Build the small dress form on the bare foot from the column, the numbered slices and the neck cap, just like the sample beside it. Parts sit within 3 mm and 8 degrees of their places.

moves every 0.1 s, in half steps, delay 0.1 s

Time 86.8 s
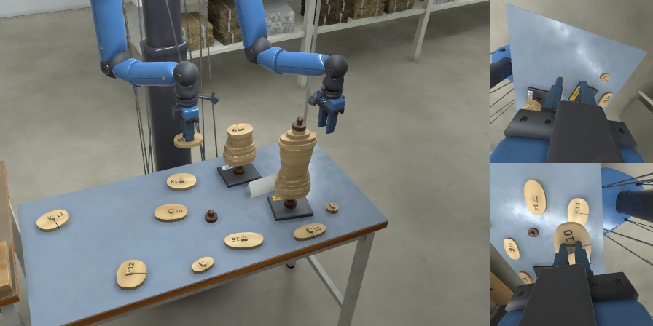C538 R466739586499600499464500593017e399697630 L577740602499600500548500412034e519694655

R622466552501496498500
R622474550
R613486545503498499500
R598498540
R571504528501498498500
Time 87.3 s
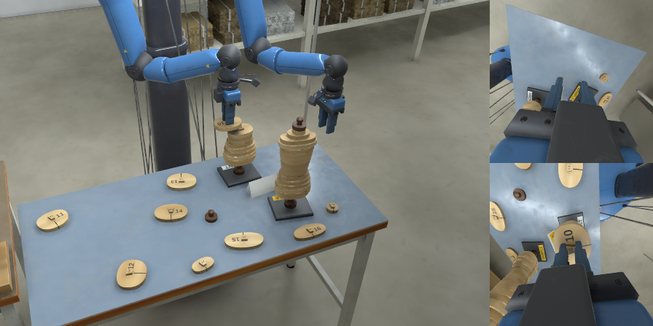C538 R497732599499600500461500592017e421695622 L577740602500600500548500412034e519694655

R542506514
R517508506
R504510501
L500498500
R500502500
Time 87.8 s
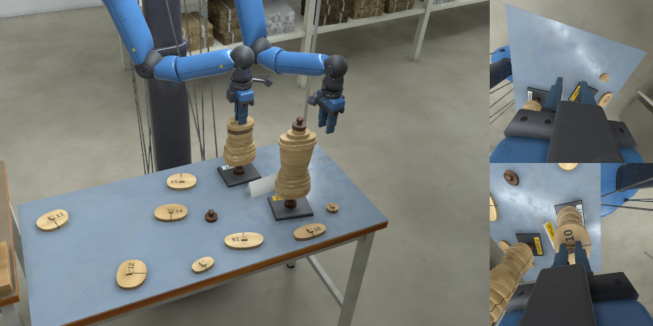C538 R505734602500600500461500592017e429693622 L577740602500600500548500412034e519694655

hold
hold
hold
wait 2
R497498501
hold
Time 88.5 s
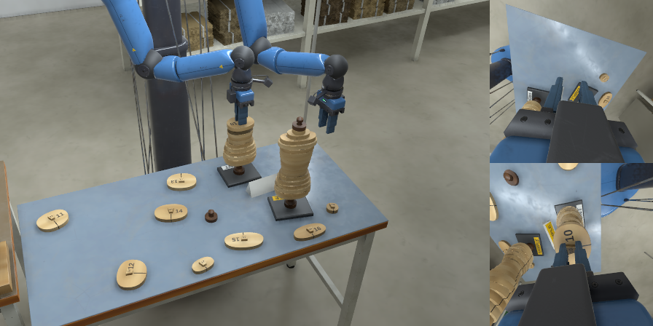C538 R505735602500600500461500592017e429693622 L577740602500600500548500412034e519694655

hold
hold
R500502500
R502506501
R502508501
R500510500
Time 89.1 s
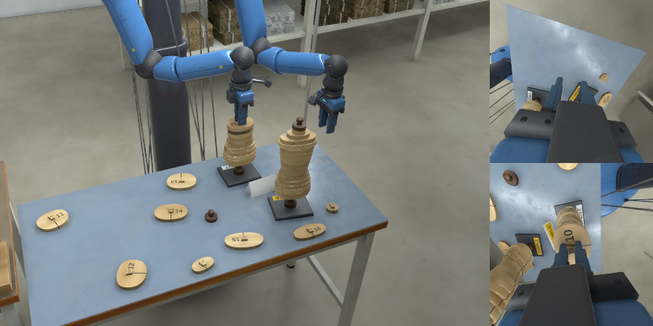C538 R505735602500600500461500592017e429693622 L577740602500600500548500412034e519694655

R500510500
R500510500
R500510500
hold
hold
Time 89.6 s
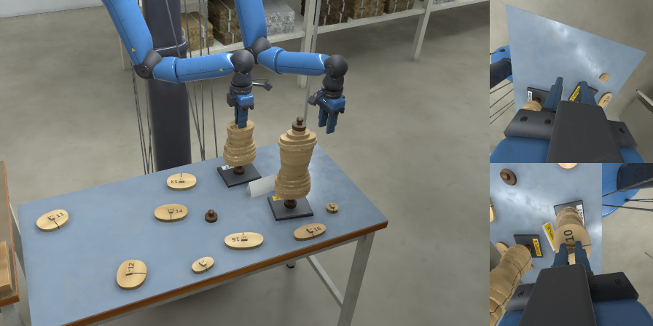C538 R505738602500600500461500592017e428693622 L577740602500600500548500412034e519694655

R499500502
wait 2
R500500500
R500500500500500500510
R500498500
R500496500500500500507
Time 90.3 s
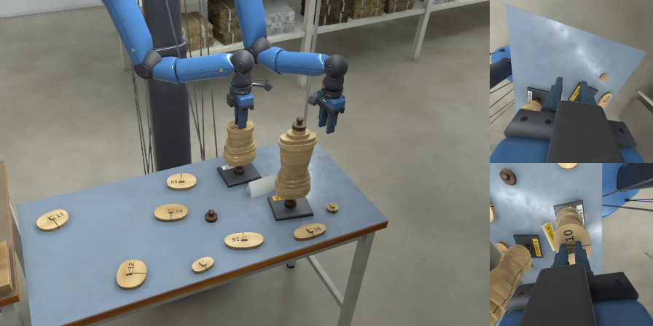C538 R505738602500600500461500592017e428693622 L577740602500600500548500412034e519694655

hold
R500494500500500500507
R500482500
R486476493
R458482481
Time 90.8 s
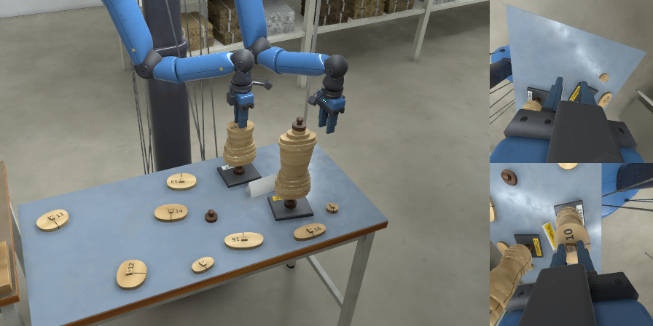C538 R505736602500600500461500592026e429693622 L577740602500600500548500412034e519694655

R429494467500498500500
R406506455 L497498501
R390516450500496500500
R383522447
R381528446499496502500
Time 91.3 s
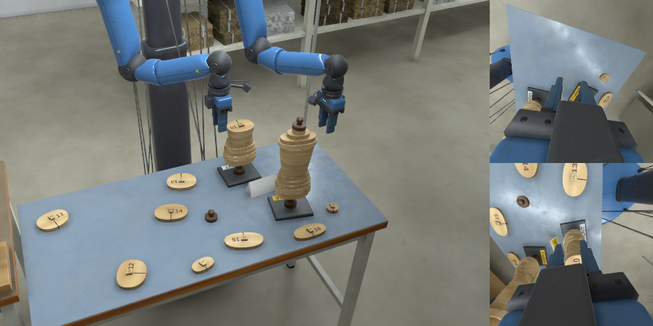C538 R484736592501600500459500591034e413697624 L577740602499600500548500412034e519694655

R383534447499494502500
R382538449499492502500
R382540449497492501500
R382540451497492501500
R382542451497490501500
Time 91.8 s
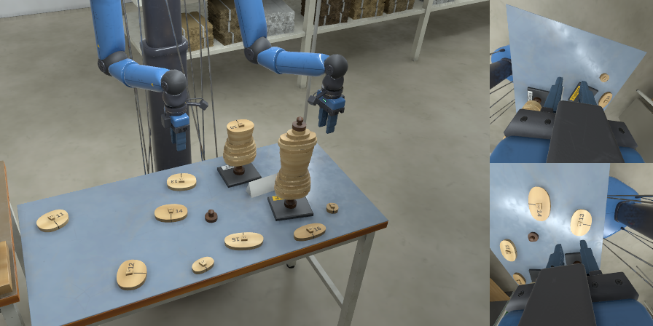C538 R452745578501600501454500589034e396697635 L577740602499600500548500412034e519694655

R382546451499490502500
R382546451499490502500
R383546452497490503500
R383546453497492503500
R381546453499492502500
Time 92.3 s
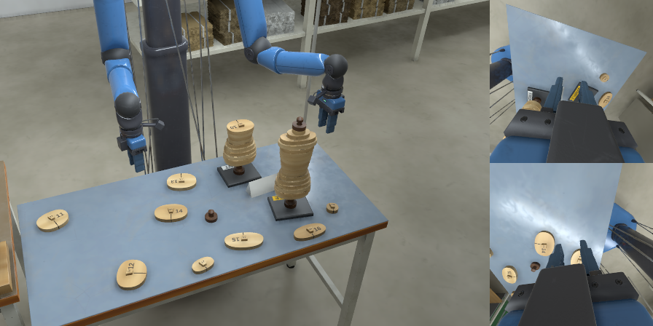C538 R419757564501600500445500584034e399696642 L577740602500600500548500412034e519694655

R380548450499490502500
R382548451499490504500
R381546453499492504500
R381546453499494502500
R382546451499494502500
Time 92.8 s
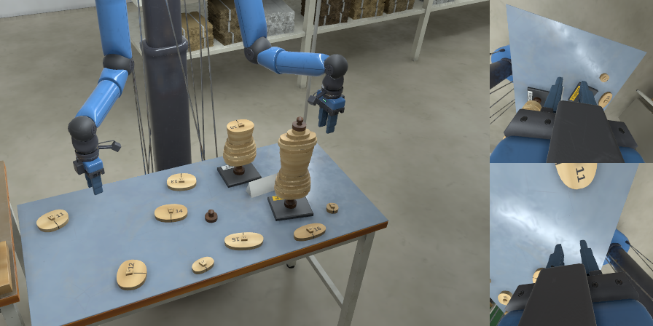C538 R386770551501600500439500579034e402697628 L577740602500600500548500412034e519694655

R387544453499494504500
R398538459499494504500
R422528469499496502500
R452516479
R476506490
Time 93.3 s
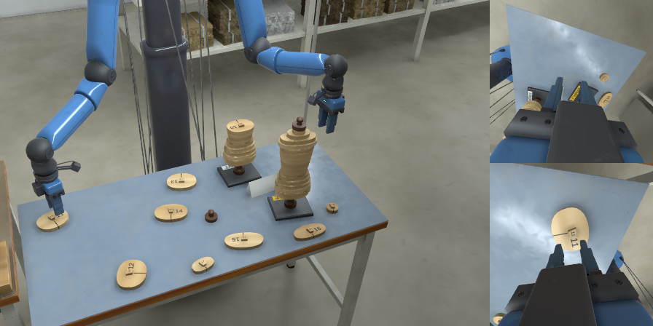C538 R358782540501600500435500576034e391694607 L577740602500600500548500412034e519694655

hold
hold
hold
R499500497
hold
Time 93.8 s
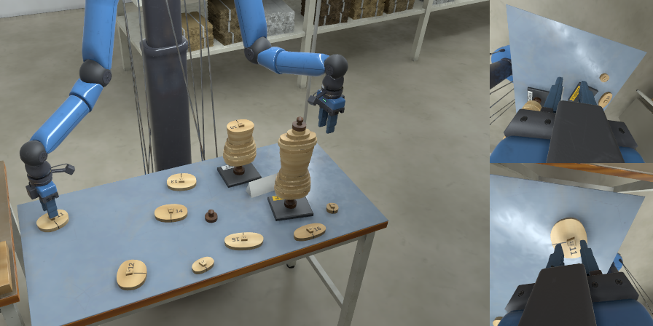C538 R355782539500600500435500576034e389693605 L577740602500600500548500412034e519694655

hold
hold
R500516500
R500532500
R499530502
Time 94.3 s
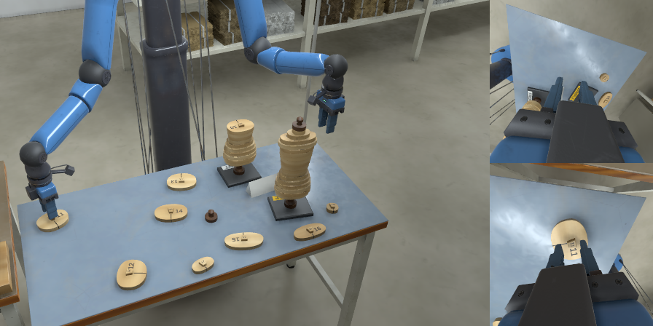C538 R355784539500600500435500576034e389693603 L577740602500600500548500412034e519694655

R499520502500498500466
R500510500
hold
hold
hold
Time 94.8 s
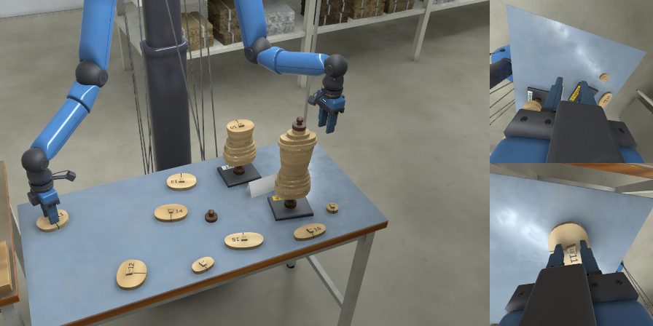C538 R355789539500600500434500575027e387692601 L577740602500600500548500412034e519694655

hold
R498500499
R498490499
R502476501
R522464503500492500500
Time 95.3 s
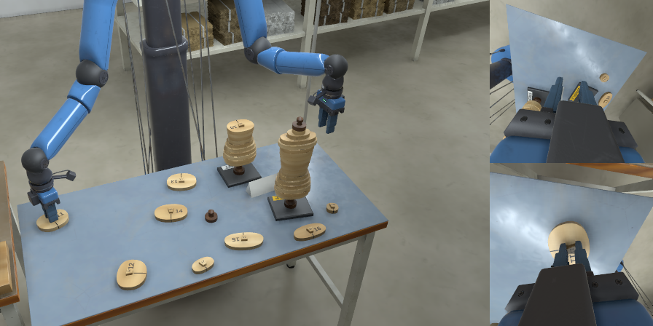C538 R355788539500600500434500575017e388692602 L577740602500600500548500412034e519694655

R545458509500482500500
R568452513500472500500
R583450516500464500500
R597448519500456500500
R607446520501450498500
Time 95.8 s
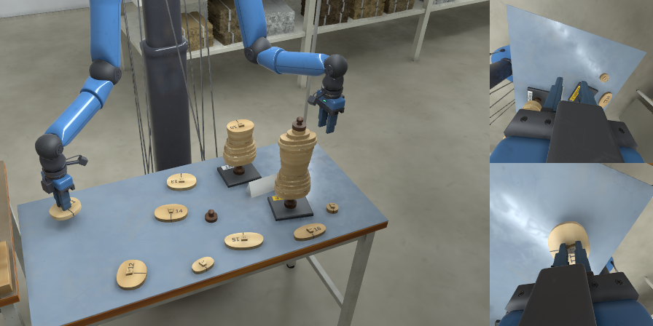C538 R369776541499600500420499561017e396696614 L577740602500600500548500412034e519694655

R615446523501444498500
R621446524501438498500
R622448525501434498500
R622450527501430498500
R623452530501428498500
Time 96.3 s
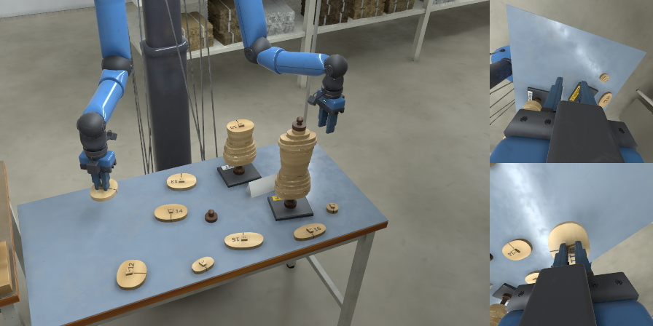C538 R401761548499600499400499510017e402697628 L577740602500600500548500412034e519694655

R623452530501426498500
R624454532503424499500
R624454534503422499500
R623456536501422498500
R624456538501424498500
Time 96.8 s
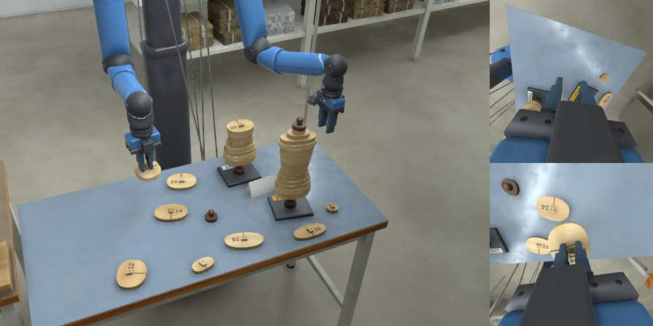C538 R434748557499600499418499442017e402697629 L577740602500600500548500412034e519694655

R622458544503426499500
R621460548503426499500
R618462555501430498500
R616462561501434498500
R615466567502438501500
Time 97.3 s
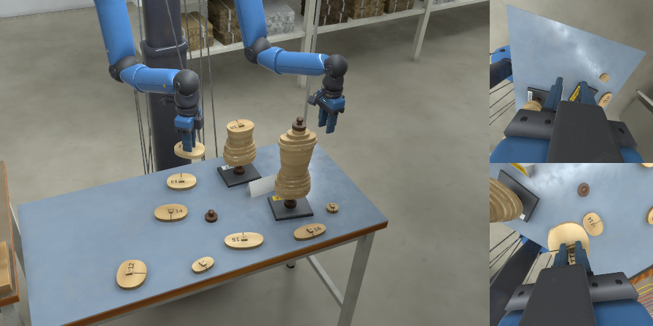C538 R468737570500600499475499403017e410697622 L577740602500600500548500412034e519694655

R611468572502444501500
R606472579501450498500
R598480584501456498500
R575490583501464498500
R553498573503472499500
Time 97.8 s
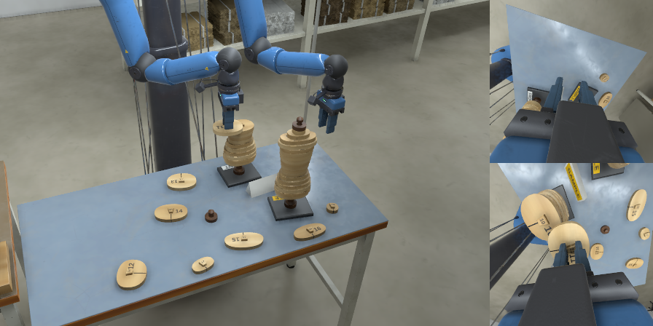C538 R497729590499600499526499403017e426694619 L577740602500600500548500412034e519694655

R531502551503482499500
R514504528501492498500
R504510512
R501512504
hold
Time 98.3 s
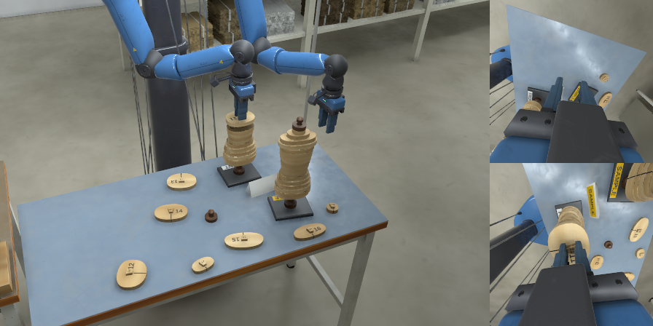C538 R505730602500600500539500408017e430693621 L577740602500600500548500412034e519694655

hold
hold
R500502500
R500506500
R498510499
R498510499
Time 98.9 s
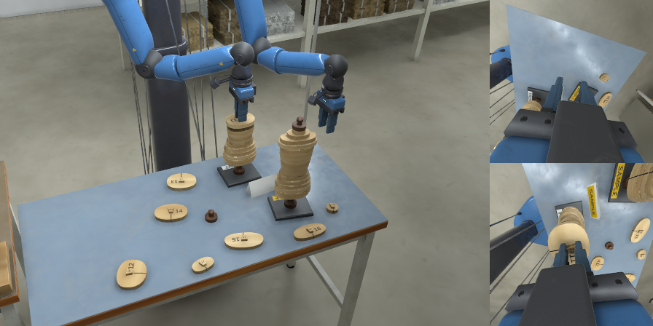C538 R505732602500600500539500408017e429693621 L577740602500600500548500412034e519694655

R500510500
R500512500
R500510500
hold
R500502500
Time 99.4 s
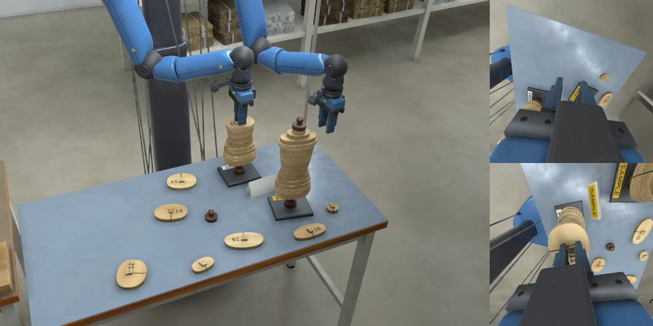C538 R505735602500600500539500408017e429693622 L577740602500600500548500412034e519694655

hold
hold
R500500500500500500510
R500498500500500500507
hold
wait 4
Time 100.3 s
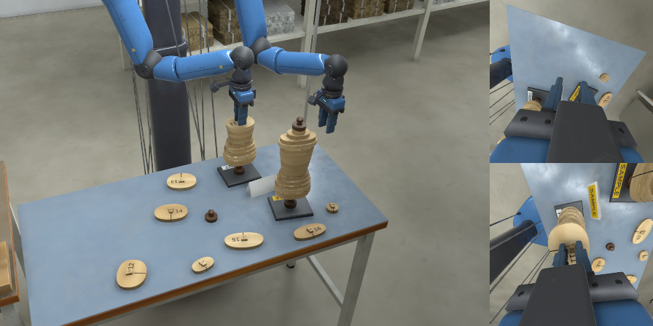C538 R505735602500600500539500408024e429693622 L577740602500600500548500412034e519694655

R500498500500500500510
R500486500
R497476497 L501496496
R484476484500510500500 L508482475501508498500
R469482468500522500500 L513468450501516498500
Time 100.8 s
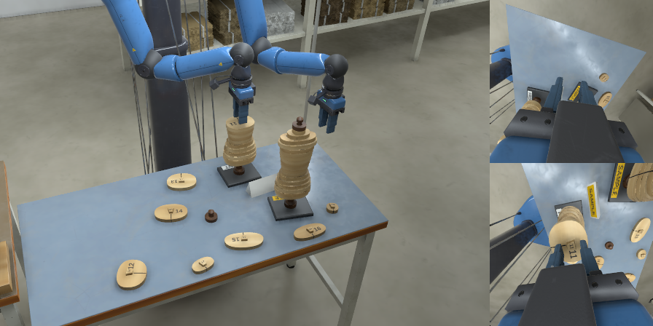C538 R504731602500600500538500408034e429693621 L578739601500600500547500412034e519694655

R452492450500534500500 L516458423500522500500
R439500437499542502500 L514452403500528500500
R428510427499550502500 L503454387500532500500
R420522418500558500500 L492460377500534500500
R417534415500564500500 L476470373500532500500
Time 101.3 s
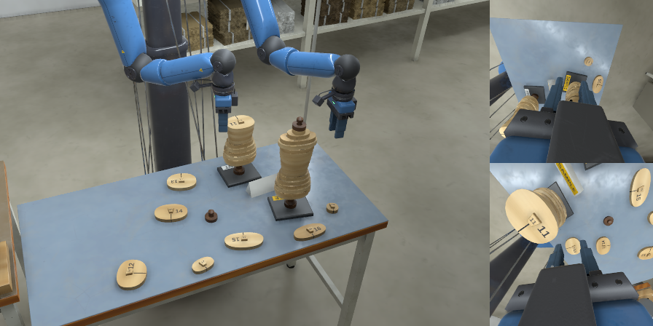C538 R488731585500600500500500400034e421695620 L581728576500600500523500403034e529686638

R413544413500568500500 L463480375498532499500
R413554413500572500500 L446492380498530499500
R417560415497576501500 L431500386500528500500
R419564415497578501500 L417506397498526499500
R420566413497580501500 L401512411497522501500
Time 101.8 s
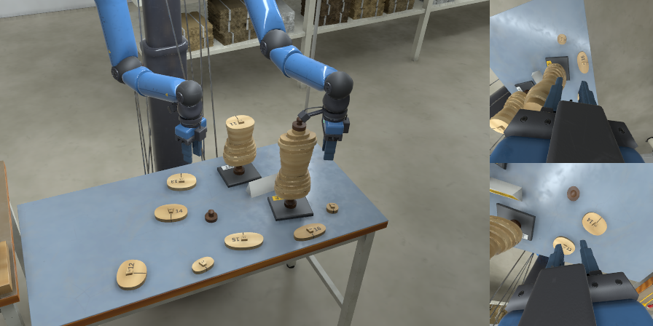C538 R465745561500600500436500423034e411696619 L567724542500600501494501400034e531670615

R422568414497578501500 L389516428497516501500
R423568416500576500500 L382518443498514499500
R423570416500572500500 L376520455500510500500
R424570415497568501500 L376520462500508500500
R424570415497562501500 L384520469
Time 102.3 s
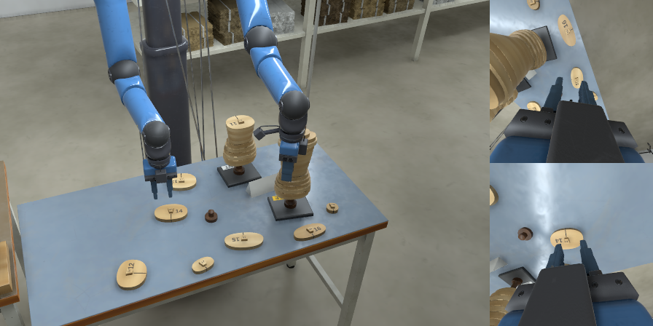C538 R443765537500600501401501485034e411695610 L534729524500600501480501402034e518663602

R427568416497556501500 L398518478497502501500
R435560425497546501500 L429512491499502502500
R447550438497534501500 L462506500
R466532457497522501500 L485502501
R484514478497512501500
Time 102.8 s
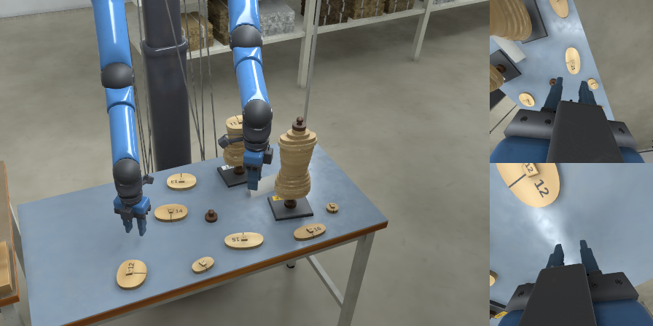C538 R425782517500600500404500530034e411688589 L514733520500600500477500403034e507660599

R494504492 L501498503
R498500499500500500500
hold
hold
hold
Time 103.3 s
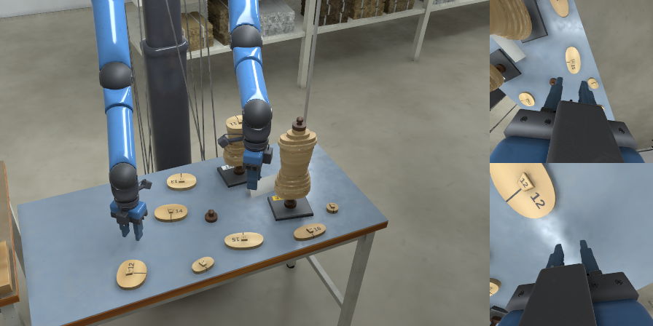C538 R424783515500600500405500533034e411685584 L514733521500600500477500403034e507661599

B500495505
B500486512
B500475520
B500466527
B501458533
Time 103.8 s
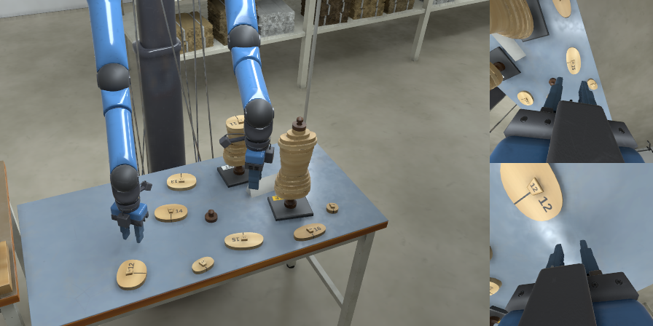C538 R425783512500600500404500528034e408685581 L515733521500600500482500402034e504661599

B502452538
R499502497 B502448542
B502447544
B502447544
B502449542
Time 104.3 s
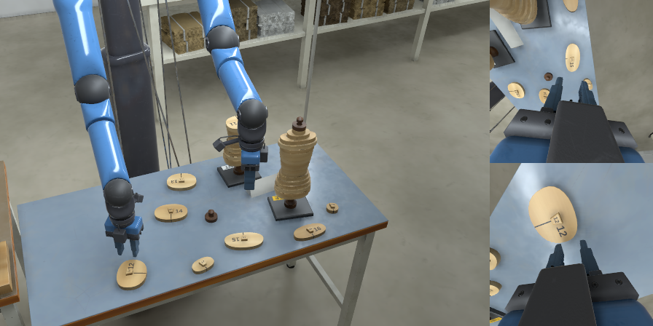C538 R424783497500600500401500513034e398685564 L511733520500600500497500400034e490661596

B501454538
B501459533
B501466527
B500476520
B500486512
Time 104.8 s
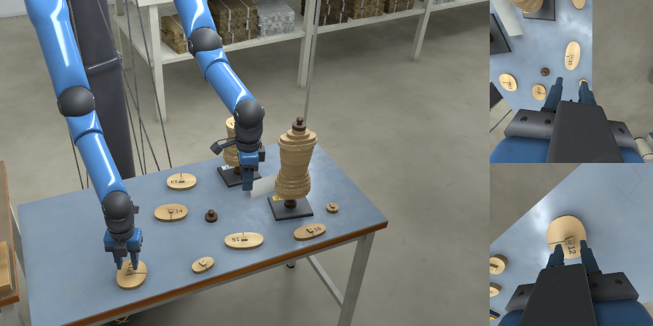C538 R426783485500600500400500500034e391685547 L509733520500600500510500401034e478661592

hold
hold
hold
hold
hold
